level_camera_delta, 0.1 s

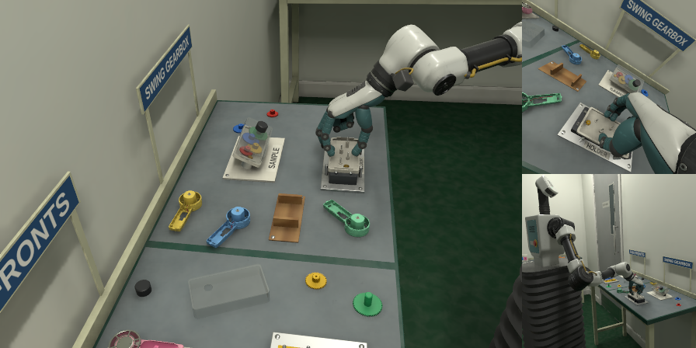R 143 538 798, -3 99 -16, -99 0 17, 32, tips 16 26 123, 23 73 125, 6 74 124, -10 42 56, -22 42 51. Base. Camera 585, -3 60 80, 100 5 0

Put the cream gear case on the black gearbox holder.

R500508500500500500514t499489501i501506501m500506501r500498507l501498506 B500500500
